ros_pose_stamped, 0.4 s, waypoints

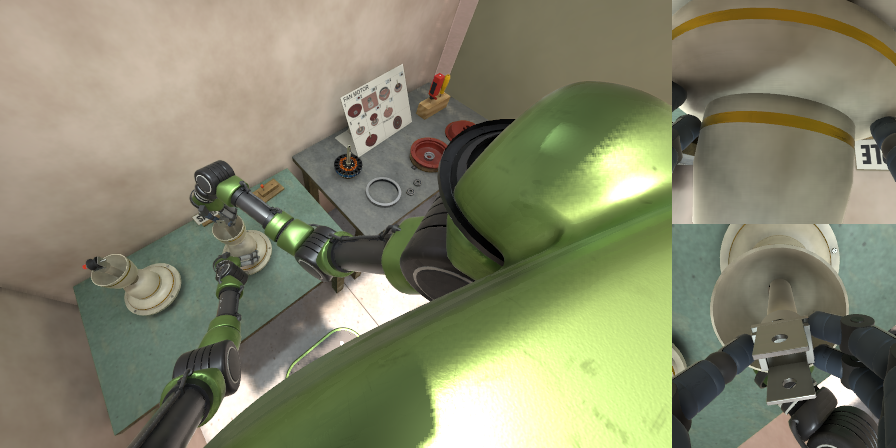R 655 -2 318, -1 -1 -100, -66 -75 2, 30, tips 0 -24 144, 12 22 146, -12 24 146. L 633 24 91, 46 -45 -76, 65 76 -5, 110, tips 0 64 146, 12 -66 146, -12 -60 148. Base. Camera 85 -39 1064, 38 -30 -87, -61 -79 0
right_pose: {position: {x: 0.6552, y: -0.0022, z: 0.3183}, orientation: {x: 0.935, y: -0.355, z: -0.005, w: 0.007}}
right_gripper: {position: 0.0295}
right_thumb: {thumb_x: 0.0000, thumb_y: -0.0236, thumb_z: 0.1443}
right_index: {index_x: 0.0115, index_y: 0.0221, index_z: 0.1458}
right_middle: {middle_x: -0.0115, middle_y: 0.0239, middle_z: 0.1461}
left_pose: {position: {x: 0.6335, y: 0.0236, z: 0.0914}, orientation: {x: 0.318, y: 0.884, z: -0.143, w: 0.312}}
left_gripper: {position: 0.1096}
left_thumb: {thumb_x: 0.0000, thumb_y: 0.0640, thumb_z: 0.1462}
left_index: {index_x: 0.0115, index_y: -0.0656, index_z: 0.1463}
left_middle: {middle_x: -0.0115, middle_y: -0.0597, middle_z: 0.1479}
base: {forward: 0.0000, left: 0.0000, turn_left: 0.000}

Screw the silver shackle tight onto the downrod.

right_pose: {position: {x: 0.6563, y: -0.0004, z: 0.3189}, orientation: {x: 0.925, y: -0.380, z: -0.004, w: 0.002}}
right_gripper: {position: 0.0377}
right_thumb: {thumb_x: 0.0000, thumb_y: -0.0284, thumb_z: 0.1444}
right_index: {index_x: 0.0115, index_y: 0.0266, index_z: 0.1458}
right_middle: {middle_x: -0.0115, middle_y: 0.0287, middle_z: 0.1462}
left_pose: {position: {x: 0.6333, y: 0.0236, z: 0.0883}, orientation: {x: 0.317, y: 0.885, z: -0.144, w: 0.310}}
left_gripper: {position: 0.0948}
left_thumb: {thumb_x: 0.0000, thumb_y: 0.0606, thumb_z: 0.1472}
left_index: {index_x: 0.0115, index_y: -0.0580, index_z: 0.1480}
left_middle: {middle_x: -0.0115, middle_y: -0.0599, middle_z: 0.1478}
base: {forward: -0.0002, left: 0.0000, turn_left: 0.000}
